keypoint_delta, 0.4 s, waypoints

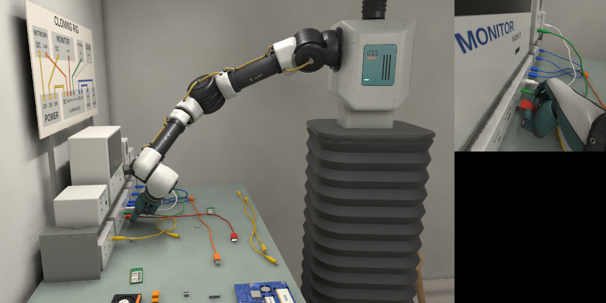R -301 448 1080, -51 86 -1, -8 -3 100, 8, tips 19 30 107, 18 60 109, 7 45 63, -10 43 56, -22 42 51. Base. Camera 470, 0 21 98, 100 0 0

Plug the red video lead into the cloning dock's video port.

R496498500499500508501500492t500507496i502490495m500499501r500500500l500500500 B500500500
